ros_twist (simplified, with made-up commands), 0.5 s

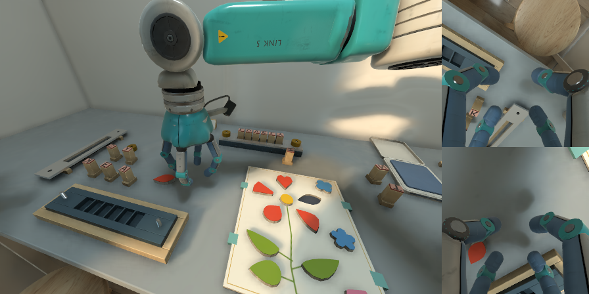R 410 -5 50, 1 0 -100, -95 33 -1, 42, tips 0 -28 123, 27 0 123, 0 28 123, -28 0 123. L 368 291 135, 0 -1 -100, -80 60 -1, 47, tips 0 30 123, 30 0 123, 0 -30 123, -30 0 123. Base. Head -10 33. Camera 164 -16 260, 82 -15 -55, -18 -98 0

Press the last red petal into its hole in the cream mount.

right_twist: {linear: {x: 0.034, y: 0.075, z: -0.003}, angular: {x: 0.01, y: 0.01, z: -0.50}}
right_gripper: {position: 0.042}
right_thumb: {thumb_x: 0.000, thumb_y: 0.000, thumb_z: 0.000}
right_index: {index_x: 0.000, index_y: 0.000, index_z: 0.000}
right_middle: {middle_x: 0.000, middle_y: 0.000, middle_z: 0.000}
right_ring: {ring_x: 0.000, ring_y: 0.000, ring_z: 0.000}
left_twist: {linear: {x: 0.000, y: 0.000, z: 0.000}, angular: {x: 0.00, y: 0.00, z: 0.00}}
left_gripper: {position: 0.047}
left_thumb: {thumb_x: 0.000, thumb_y: 0.000, thumb_z: 0.000}
left_index: {index_x: 0.000, index_y: 0.000, index_z: 0.000}
left_middle: {middle_x: 0.000, middle_y: 0.000, middle_z: 0.000}
left_ring: {ring_x: 0.000, ring_y: 0.000, ring_z: 0.000}
cmd_vel: {linear: {x: 0.000, y: 0.000}, angular: {z: 0.000}}
head: {pan: 0.00, tilt: 0.00}
